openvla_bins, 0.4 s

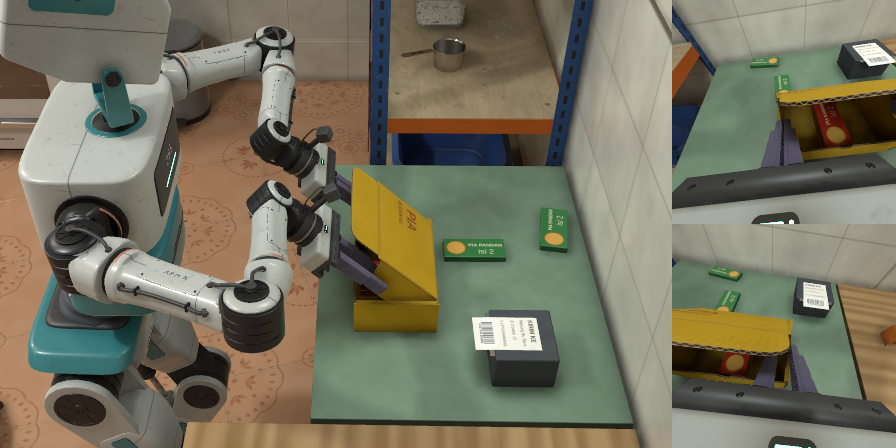R 77 102 1593, 73 53 43, -4 66 -75, 20. L 74 -29 1758, 76 50 41, -2 65 -76, 2. Base. Camera 2083, -1 -76 -66

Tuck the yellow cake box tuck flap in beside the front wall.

120 126 127 128 123 133 40 128 128 128 128 128 128 0 128 128 128
